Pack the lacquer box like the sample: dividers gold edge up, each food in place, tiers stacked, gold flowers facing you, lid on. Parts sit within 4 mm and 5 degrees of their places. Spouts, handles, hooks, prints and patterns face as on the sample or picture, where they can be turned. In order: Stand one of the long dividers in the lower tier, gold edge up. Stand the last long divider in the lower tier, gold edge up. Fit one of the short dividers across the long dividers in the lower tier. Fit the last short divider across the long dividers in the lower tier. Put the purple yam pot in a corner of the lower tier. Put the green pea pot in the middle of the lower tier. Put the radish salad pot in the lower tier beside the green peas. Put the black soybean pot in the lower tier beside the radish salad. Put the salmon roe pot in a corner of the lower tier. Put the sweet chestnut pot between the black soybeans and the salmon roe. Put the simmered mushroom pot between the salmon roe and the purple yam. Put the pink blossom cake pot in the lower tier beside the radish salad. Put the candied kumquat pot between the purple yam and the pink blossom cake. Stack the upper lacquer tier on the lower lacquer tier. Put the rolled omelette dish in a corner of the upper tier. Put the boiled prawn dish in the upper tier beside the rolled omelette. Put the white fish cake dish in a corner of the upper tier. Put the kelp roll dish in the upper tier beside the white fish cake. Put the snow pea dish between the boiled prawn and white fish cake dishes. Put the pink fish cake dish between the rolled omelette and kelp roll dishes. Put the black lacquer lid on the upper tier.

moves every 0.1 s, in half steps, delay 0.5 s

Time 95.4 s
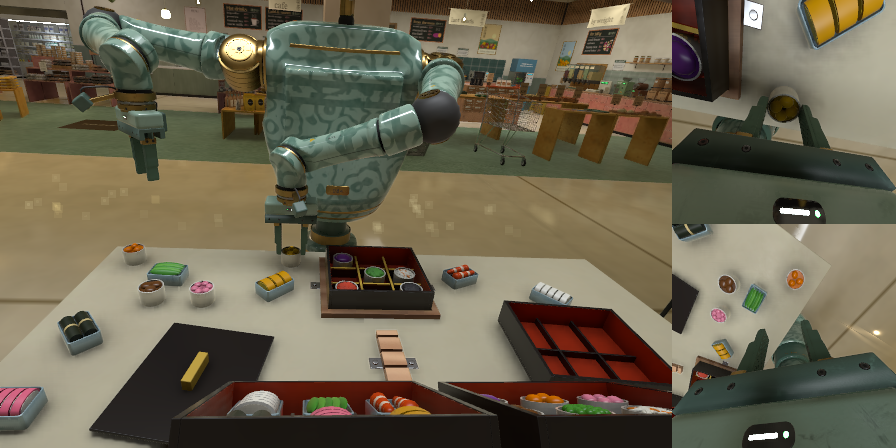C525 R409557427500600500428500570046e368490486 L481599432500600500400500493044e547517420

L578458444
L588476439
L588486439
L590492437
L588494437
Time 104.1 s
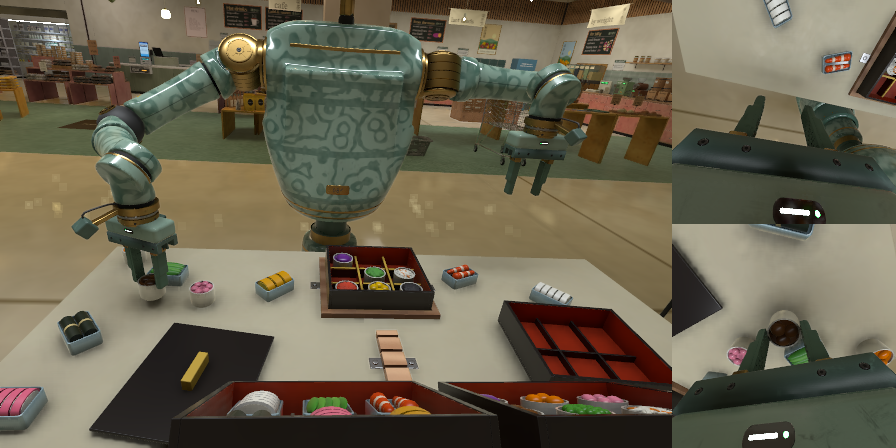C525 R421596393500600500406500533044e384538455 L609557439500600500400500494052e644506502

R610494524501488498500
R610496524501488498500
R608496523500488500500e569518449
R608496523500488500500e576518449
R610496524501488498500e580512451
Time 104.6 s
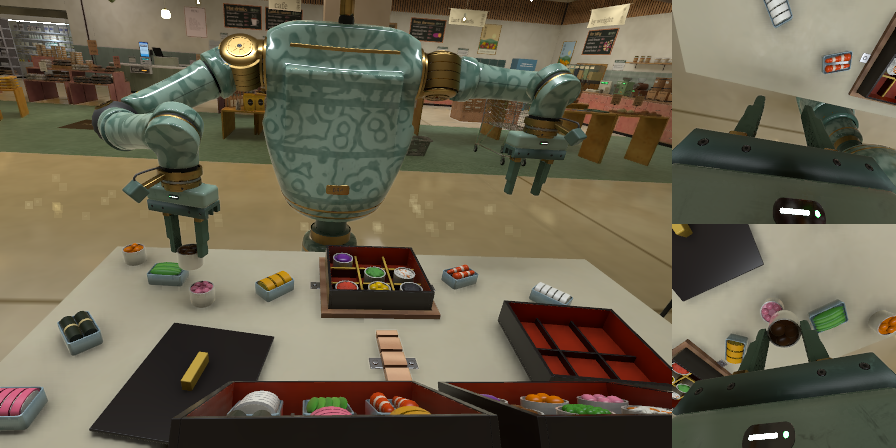C525 R444582398500600500403500522044e391536443 L609557439500600500400500494052e644506502

R609496526501488498500e585506454
R609496526501488498500e591504461
R609496526500488500500e595504466
R608502523500488500500e597508475
R602510521501488498500e595514487
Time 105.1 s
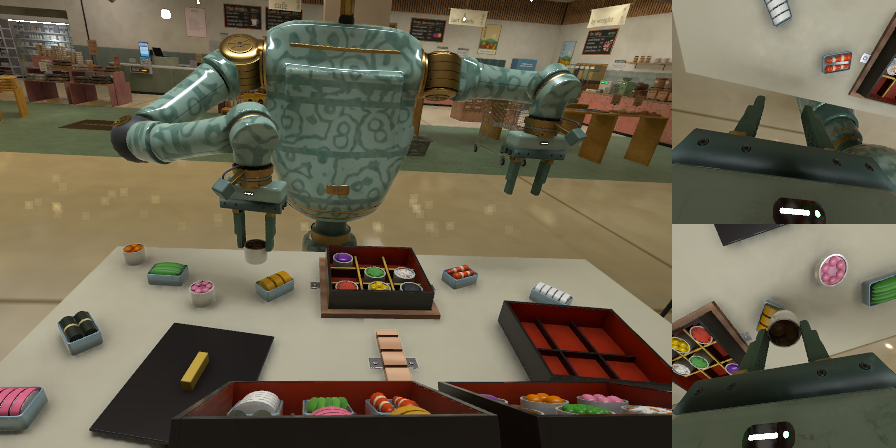C525 R471581403500600500401500512044e405540432 L609557439500600500400500494052e644506502

R582526519501490498500
R558538515501492498500
R531546508
R508544501499498497500
R498530499
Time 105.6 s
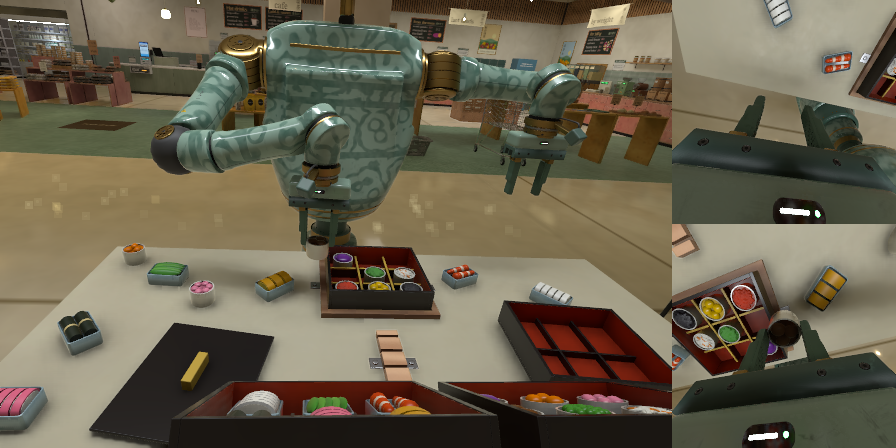C525 R500581410499600500400499501044e430541422 L609557439500600500400500494052e644506502

hold
R497500501500500500500
hold
R500500500
R503502499
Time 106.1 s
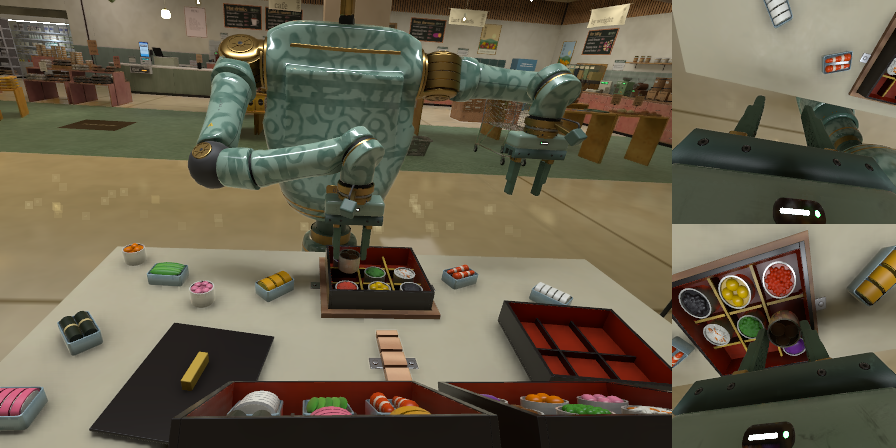C525 R513591412500600500400500495044e443549426 L609557439500600500400500494052e644506502

R505506497500498500500
R503514497
R500522500
R499524502
R499522502
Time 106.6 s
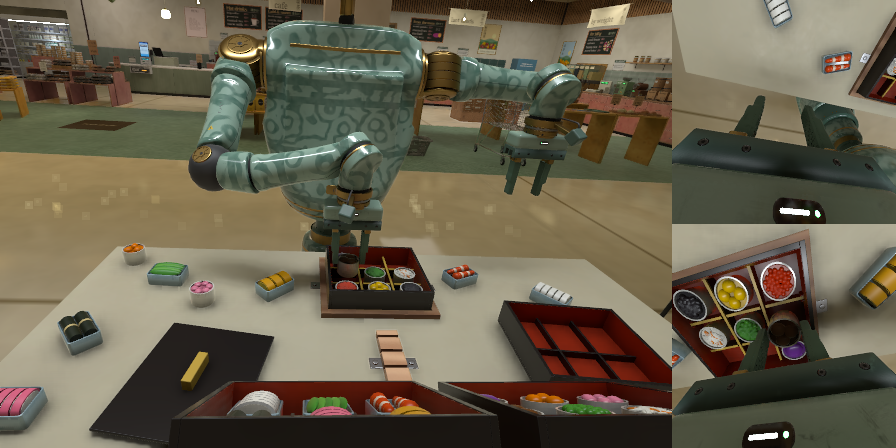C525 R513592412500600500400500495044e443549426 L609557439500600500400500494052e644506502

R500518500e502516513
R500516500
R500512500
R500508500
hold
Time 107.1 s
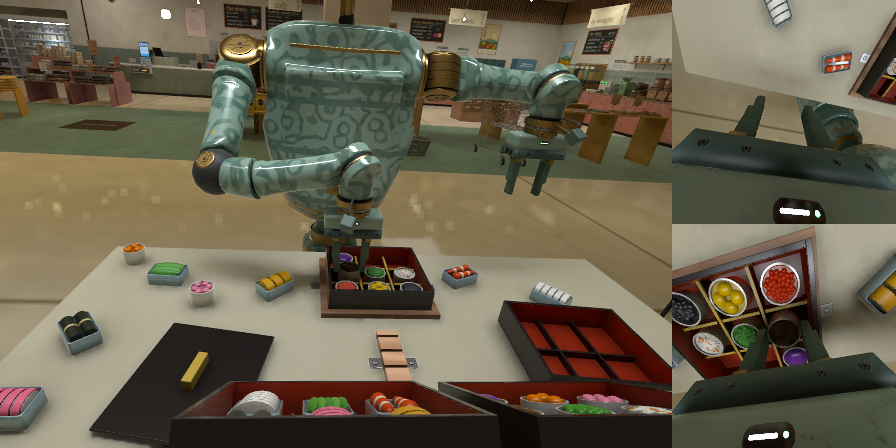C525 R514597412500600500400500494044e444552428 L609557439500600500400500494052e644506502

hold
hold
R500498500
hold
hold
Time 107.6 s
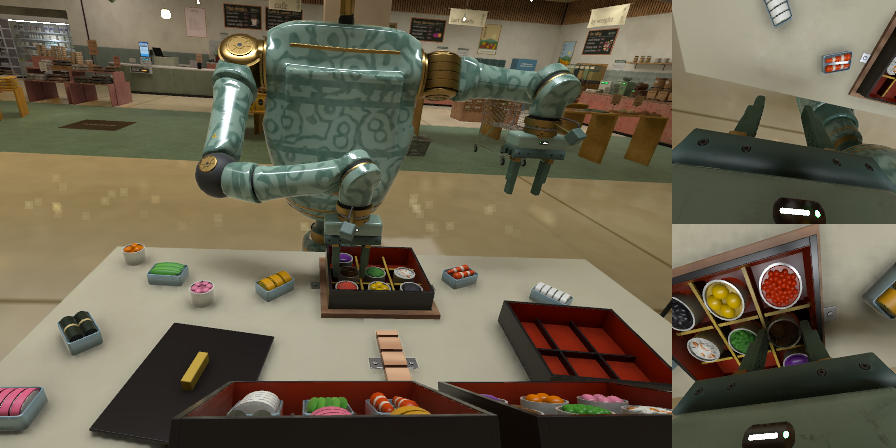C525 R514600412500600500400500494045e444555430 L609557439500600500400500494052e644506502

hold
R500500500500500500503
hold
hold
R497496501499500510500
R497492503498500525500
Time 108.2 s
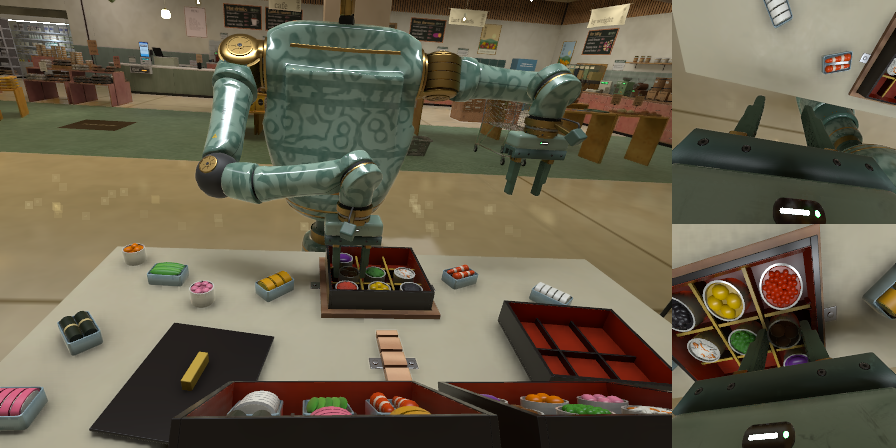C525 R514600412500600500400500494044e444555430 L609557439500600500400500494052e644506502

R499490504499500534500
R499488502499500535500
R496488501499500535500
R493488502497500535500
R496474501e531446477
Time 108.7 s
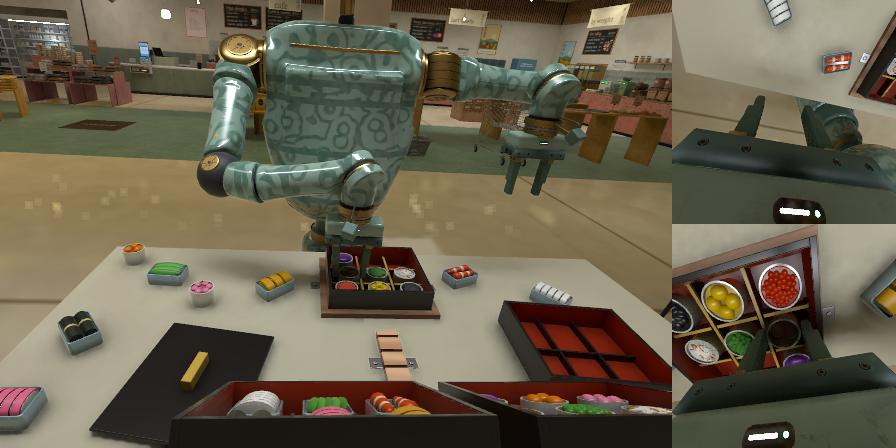C525 R514600412495600500400495494047e445554429 L608557439500600500400500494052e644506502

R498456499500500500500e498452474
R491450497503500486500
R477454494501500477500
R454466487501500471500
R429480479503500465512
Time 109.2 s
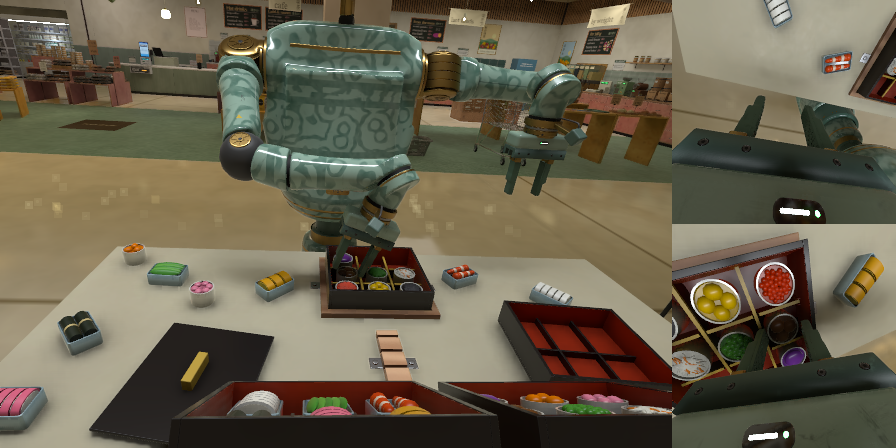C525 R513597412464593498407464494047e459542422 L609557439500600500400500494052e644506502

R413492475502500467500
R405500475501500471500e374546551
R401504474500500481500e390534552
R395506474501500492500e405514546
R393504473e417498542
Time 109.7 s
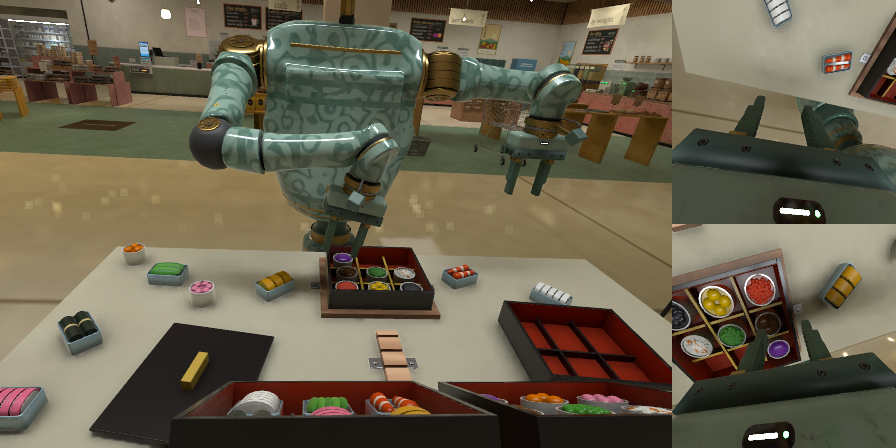C525 R506586410482598499402482494047e447535417 L609558439500600500400500494052e644506502

R391504472e423494542
R391506472
R391508472
R395514474
R404524477
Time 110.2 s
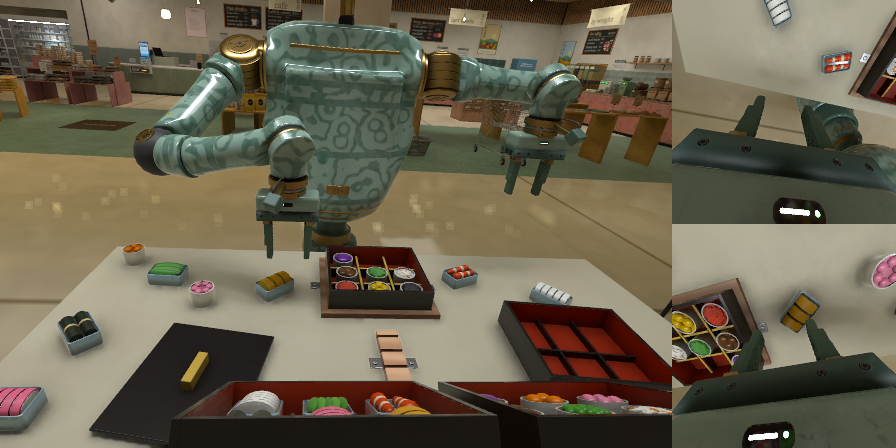C525 R477586402501600500400501494059e411544431 L609557439500600500400500494052e644506502

R428532482
R458536488
R481528494
hold
R499500502497500501500
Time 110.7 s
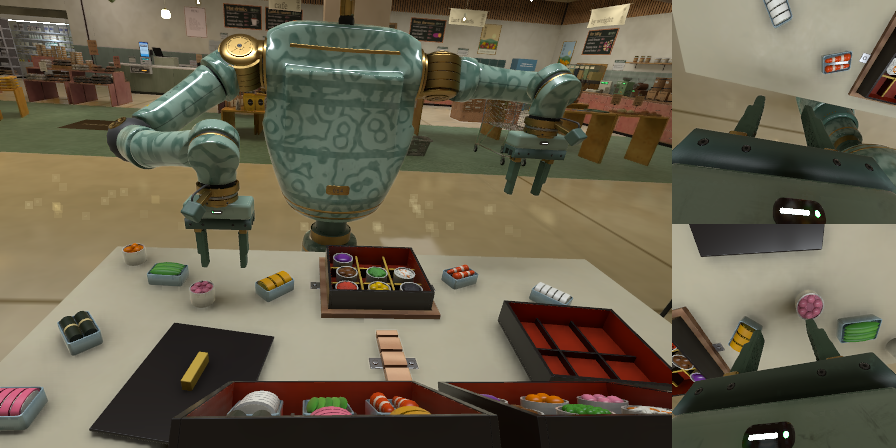C525 R449590395501600501400501494059e395542443 L609557439500600500400500494052e644506502

hold
hold
R500514500
R500526500
R500524500
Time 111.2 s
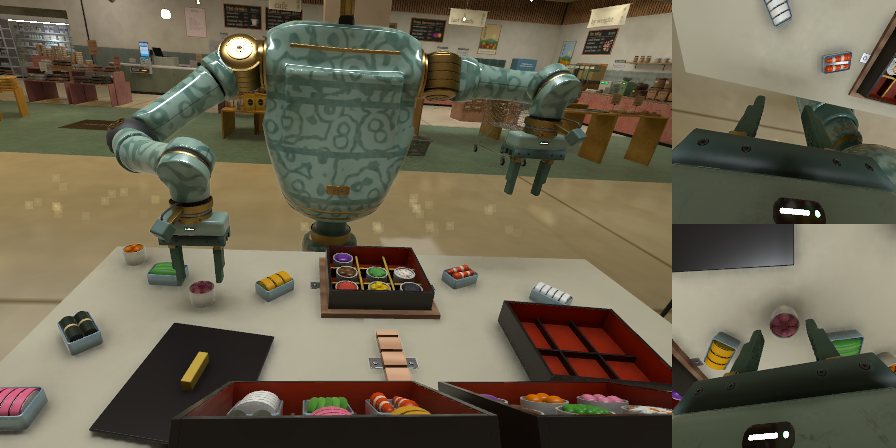C525 R444595394500600500400500494059e393543446 L609557439500600500400500494052e644506502

R500516500500500500492
R500512500
R502508501
hold
hold
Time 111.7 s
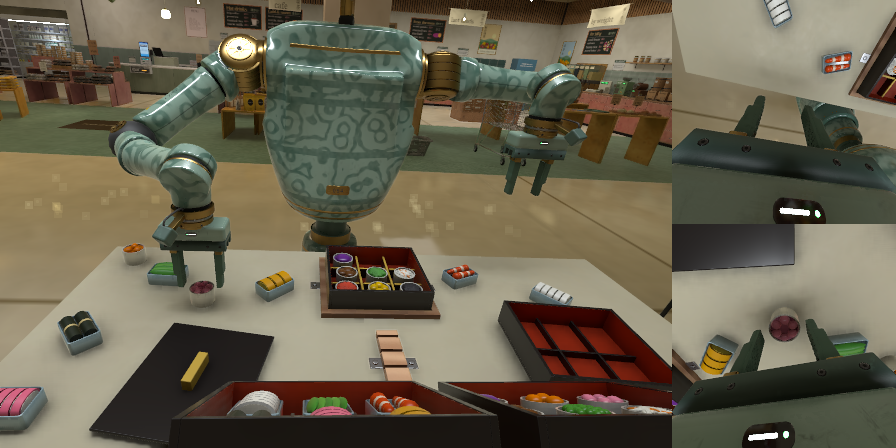C525 R444599394500600500400500494059e394545447 L609557439500600500400500494052e644506502

R499498502500500500491
Re503506503
hold
R500500500
hold
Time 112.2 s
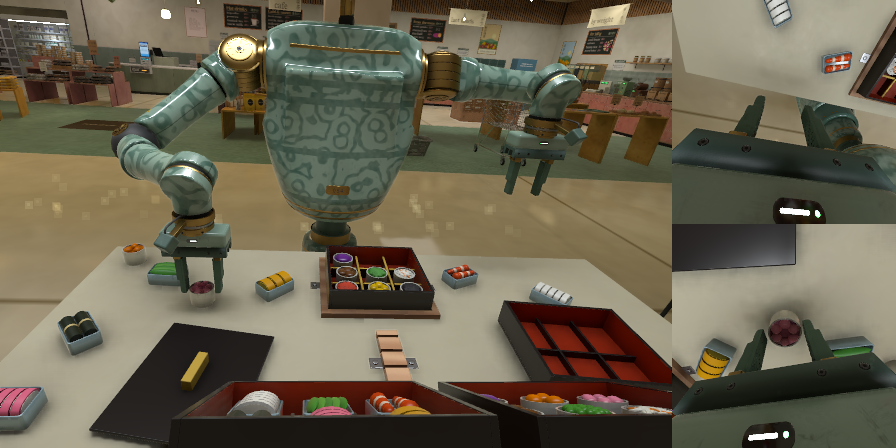C525 R444601394500600500400500494051e395546447 L609557439500600500400500494052e644506502

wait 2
R502476501
R506452502
R524432510
R547426518
R570438525
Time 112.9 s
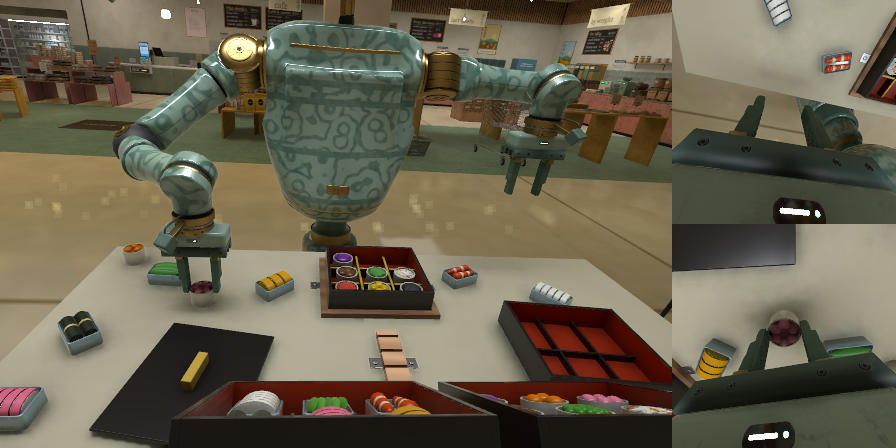C525 R444601394500600500400500494044e395547448 L609557439500600500400500494052e644506502

R589458531
R602476536
R604486537
R604494537503502499500e570510456
R602496536e576512460
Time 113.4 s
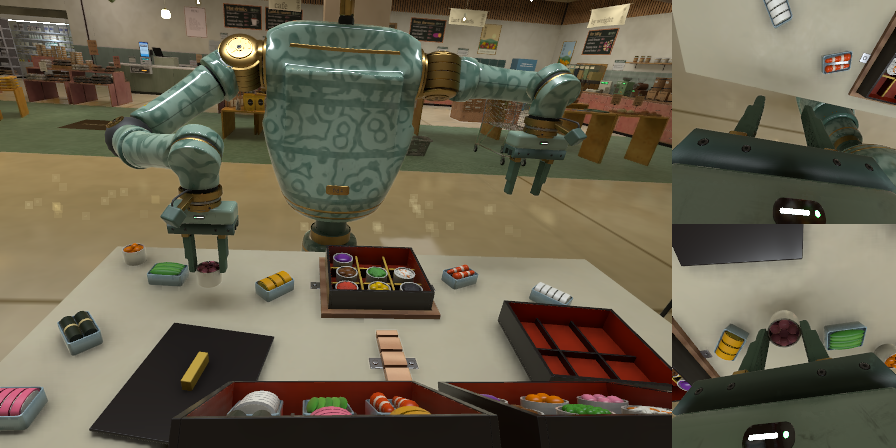C525 R450587396500600499400500494044e396540441 L609557439500600500400500494052e644506502

R604496537
R604496537
R604496537
R602498536e592502476
R602498536e596504483
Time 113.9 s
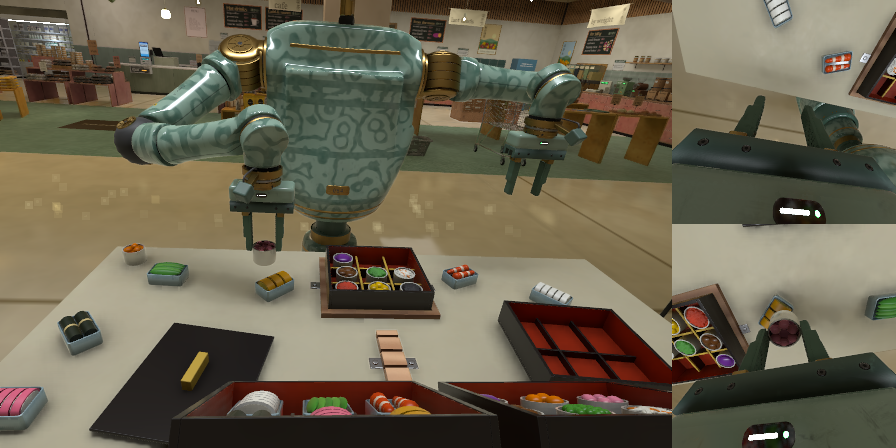C525 R474582404500600500400500494044e408540431 L609557439500600500400500494052e644506502

R603496538e598500490
R604496537e601498495
R604498537e600498504
R602504536e599502514
R596510534e593508525
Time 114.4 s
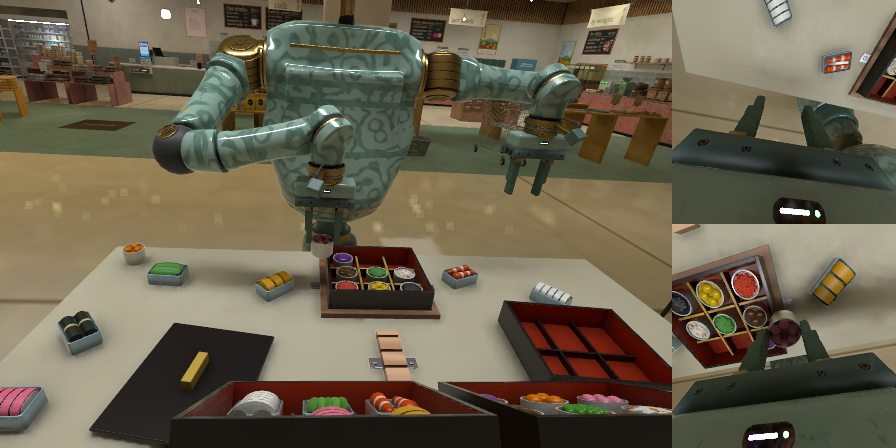C525 R502582414499600500400499495044e431541421 L609557439500600500400500494052e644506502

R577526528
R553540520501500498500
R527546509
R506544502
R498528499
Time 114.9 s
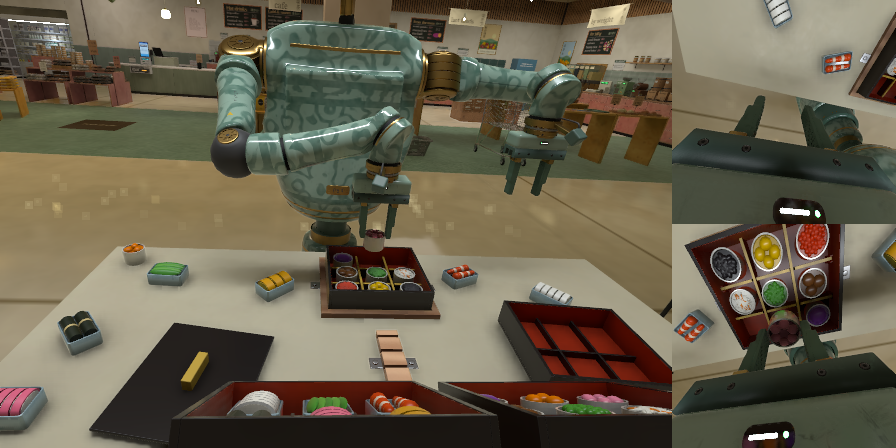C525 R529582423499600500400499495044e458540421 L609557439500600500400500494052e644506502

hold
hold
hold
R497502501
R497508503
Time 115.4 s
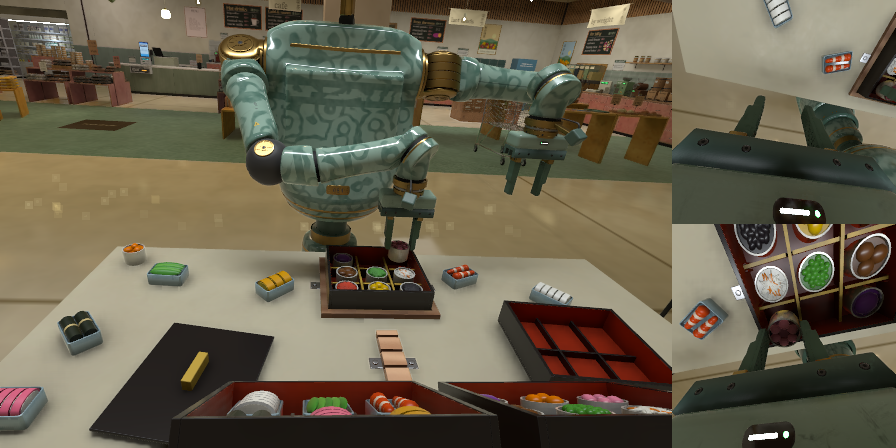C525 R542591428500600500400500495044e470546428 L609557439500600500400500494052e644506502

R499516504
R499524502
R500524500
R498522499
R498514499
R499508502
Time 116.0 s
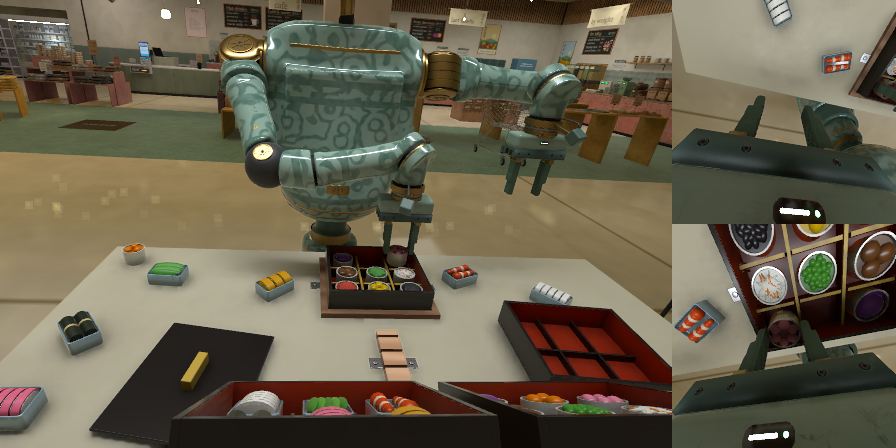C525 R542593428500600500400500495044e469547429 L609557439500600500400500494052e644506502

hold
R500500500
hold
hold
R500500500500500500503
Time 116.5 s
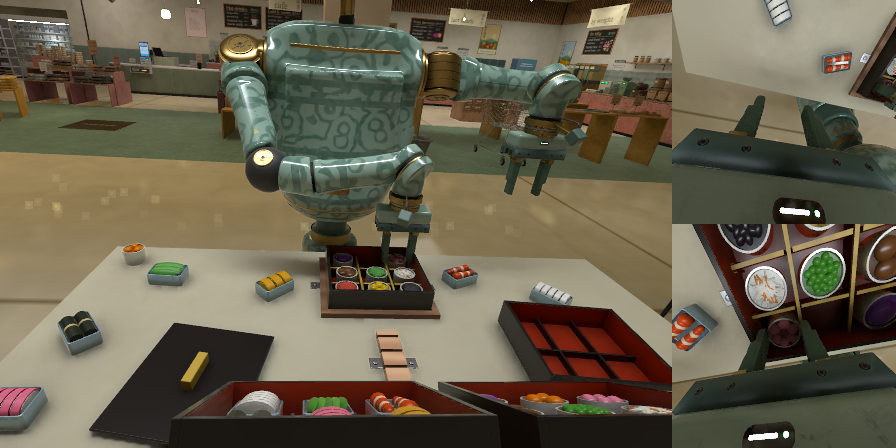C525 R541599428500600500400500495044e469550431 L609557439500600500400500494052e644506502

hold
R499500502501500498500
R499496502501500485500
R498492499501500473500
R498488499501500465500
R501488498501500465500
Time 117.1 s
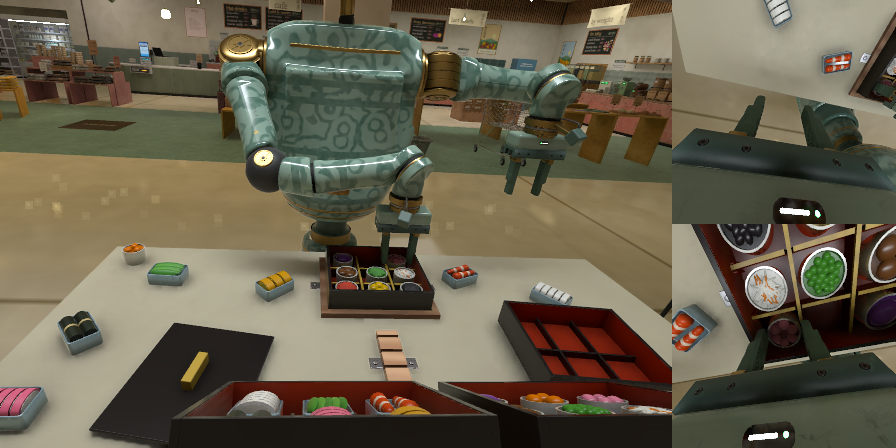C525 R542599428500600500400500495047e469550431 L609557439500600500400500494052e644506502

R506490500501500465500e448536525
R508488501502500469500e458532526
R504476501
R498462499500500500500
R493452496497500514500
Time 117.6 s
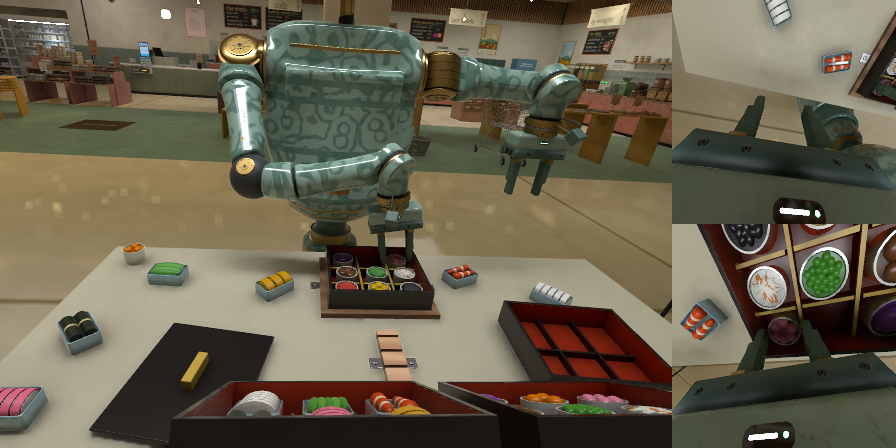C525 R542598428520598501402520495047e461555432 L609557439500600500400500494052e644506502

R487454489499500521500
R471470472500500525500
R458488455499500527507
R451506446499500529500
R451518446499500529500
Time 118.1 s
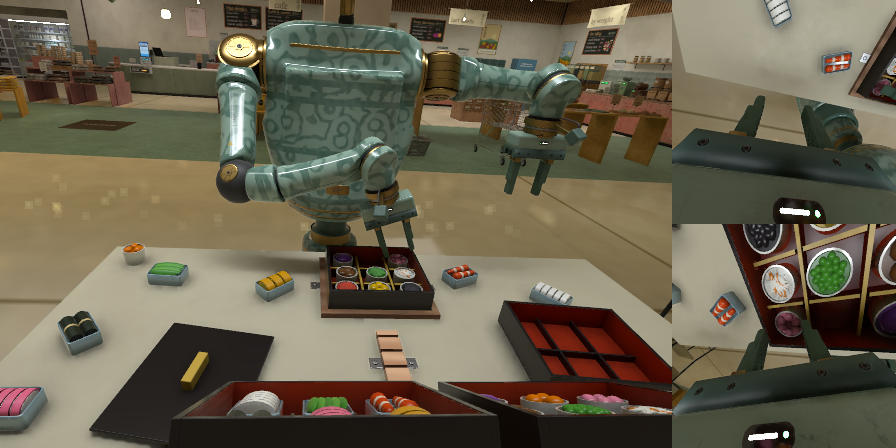C525 R542591428534594502406534495047e453559434 L609557439500600500400500494052e644506502

R463524460498500525500e507488492
R478524476499500516500
R490516491499500508500
hold
hold
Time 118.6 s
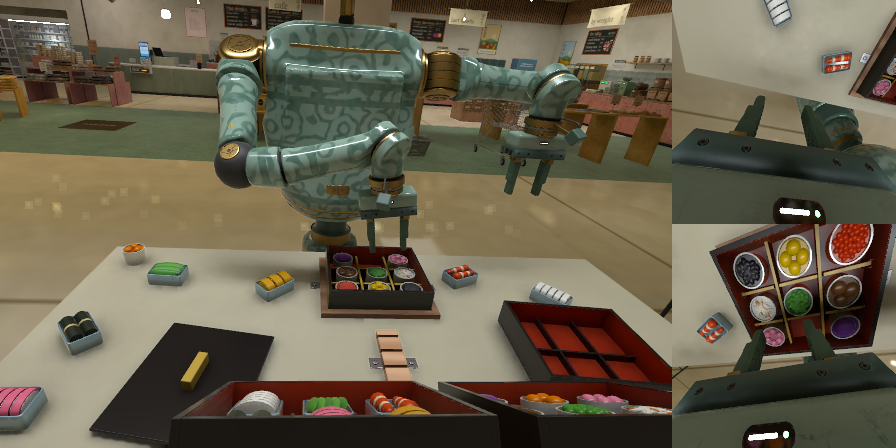C525 R533587417511599501401511495054e456547425 L609557439500600500400500494052e644506502

hold
R499508502
R499516502500498500500
R498522499
R500524500
R500524500
